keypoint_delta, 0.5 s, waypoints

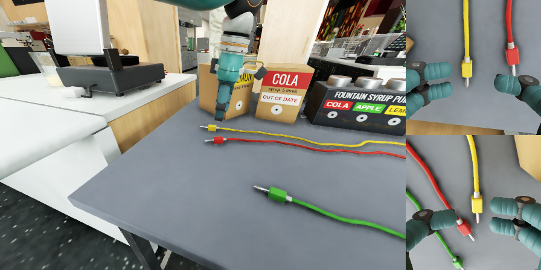R 701 161 153, 9 99 -7, 62 0 78, 31, tips 0 -25 130, 12 24 130, -12 24 130. L 46 156 352, -12 99 3, -20 1 -98, 40, tips 0 29 129, 12 -28 130, -12 -28 130. Base. Head 0 32. Camera 958, 0 53 85, 100 0 0

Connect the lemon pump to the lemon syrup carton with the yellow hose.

R508523498504499503497500494t500504499i500497500m500497500 L492526505504500507498500491t500495499i500504499m500504499 B500500500
